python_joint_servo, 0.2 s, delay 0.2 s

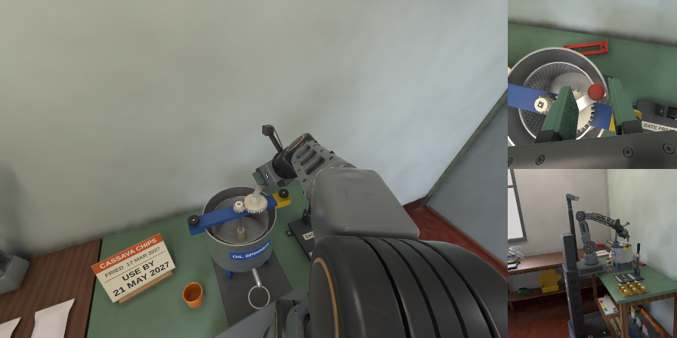R joints 31 -16 131 44 42 107, 414 -109 340, 65 15 -74, 24 -97 1, 37. Torso joints 580. Base. Head -27 40. Camera 16 128 749, 68 -35 -64, -45 -89 0
arm.servo_j([0.537, -0.284, 2.280, 0.773, 0.731, 1.871])
arm.gripper.move(0.037)
torso.move(0.580)
base.move(0.000, 0.000, 0.000)
head.move(-0.471, 0.699)

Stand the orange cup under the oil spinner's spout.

arm.servo_j([0.572, -0.428, 2.395, 0.762, 0.778, 1.870])
